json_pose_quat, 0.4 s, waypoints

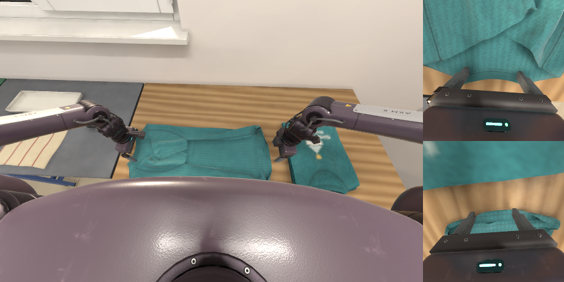R 375 -290 51, 1 0 -100, -100 2 -1, 84. L 376 384 14, 1 0 -100, -100 2 -1, 109. Base. Camera 116 2 665, 44 2 -90, 4 -100 0
{"right": {"position": [0.375, -0.290, 0.051], "rotation": [0.003, -0.700, 0.714, -0.002], "gripper": 0.084}, "left": {"position": [0.376, 0.384, 0.014], "rotation": [0.001, -0.698, 0.716, -0.003], "gripper": 0.109}, "base": [0.000, 0.000, 0.000]}

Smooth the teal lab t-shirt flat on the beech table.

{"right": {"position": [0.399, -0.279, 0.077], "rotation": [0.002, -0.700, 0.714, -0.002], "gripper": 0.070}, "left": {"position": [0.375, 0.384, 0.012], "rotation": [0.000, -0.699, 0.715, -0.001]}}
